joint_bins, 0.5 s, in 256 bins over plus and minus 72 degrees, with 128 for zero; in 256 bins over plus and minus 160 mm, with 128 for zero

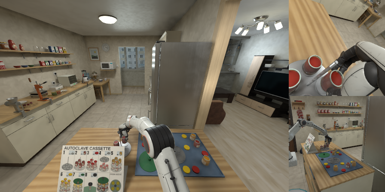R joints -23 44 76 14 31 -41, 749 349 100, 0 -1 -100, 77 63 -1, 45, tips 22 33 176, 34 100 178, 9 99 178, -15 61 80, -31 60 72. Torso joints 574. Base. Camera 36 159 819, 93 0 -37, 0 -100 0

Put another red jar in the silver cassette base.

128 129 128 129 127 128 57 127 128 128 128 128 128 128 128 128 128 128 128 128 128 128 128 128 128 128
